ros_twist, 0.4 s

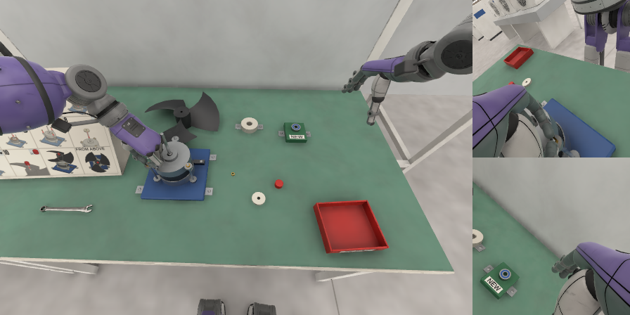R 528 -265 209, 0 0 -100, 97 23 0, 96, tips 15 -12 123, 21 106 124, 4 106 125, -13 107 122. L 386 255 89, -3 7 -100, 29 96 6, 0, tips 18 -35 106, 20 -55 108, 7 -44 64, -10 -42 57. Base. Head 4 55. Camera 115 5 536, 57 4 -82, 8 -100 0

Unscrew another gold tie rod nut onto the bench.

right_twist: {linear: {x: 0.000, y: 0.000, z: 0.000}, angular: {x: 0.00, y: 0.00, z: 0.00}}
right_gripper: {position: 0.096}
right_thumb: {thumb_x: 0.000, thumb_y: 0.000, thumb_z: 0.000}
right_index: {index_x: 0.000, index_y: 0.000, index_z: 0.000}
right_middle: {middle_x: 0.000, middle_y: 0.000, middle_z: 0.000}
right_ring: {ring_x: 0.000, ring_y: 0.000, ring_z: 0.000}
left_twist: {linear: {x: 0.003, y: 0.008, z: 0.001}, angular: {x: 0.02, y: 0.00, z: 1.68}}
left_gripper: {position: 0.000}
left_thumb: {thumb_x: 0.000, thumb_y: 0.000, thumb_z: 0.000}
left_index: {index_x: 0.000, index_y: 0.000, index_z: 0.000}
left_middle: {middle_x: 0.000, middle_y: -0.003, middle_z: -0.001}
left_ring: {ring_x: -0.001, ring_y: -0.002, ring_z: -0.003}
cmd_vel: {linear: {x: 0.000, y: 0.000}, angular: {z: 0.000}}
head: {pan: 0.00, tilt: 0.00}
